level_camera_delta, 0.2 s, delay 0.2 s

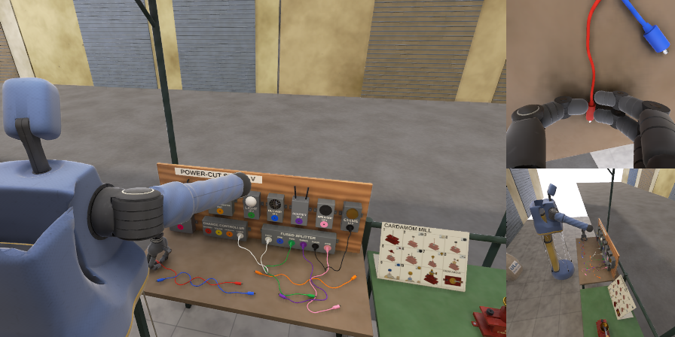R -515 1194 1226, -11 99 8, -58 0 -81, 8, tips 0 -15 155, 15 15 158, -15 16 158. Base. Camera 1197, -1 46 89, 100 1 0

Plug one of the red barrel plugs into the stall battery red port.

R500500500500500500505t500495503i500497503m500503502 B500500500
